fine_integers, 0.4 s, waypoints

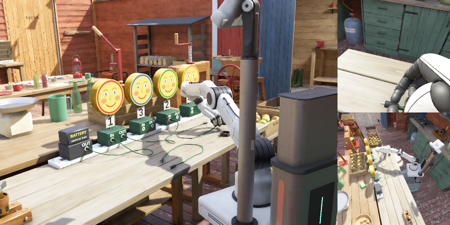R 684 -333 22, 12 -45 -89, -96 -28 1, 0, tips 24 50 154, 26 77 157, 9 61 97, -14 57 87, -29 57 78. Base. Camera -825 866 609, 84 -47 -26, -50 -87 -3
68437,-33268,2192,22376,-16751,5459,0,2432,5029,15429,2613,7737,15660,944,6114,9696,-1359,5697,8707,-2948,5684,7765,0,0,0

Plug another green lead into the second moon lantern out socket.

70165,-31292,6110,24591,-14379,6177,0,2527,5545,15217,2709,7217,15369,946,6104,9197,-1456,5810,8189,-3006,5865,7285,1,4,-1
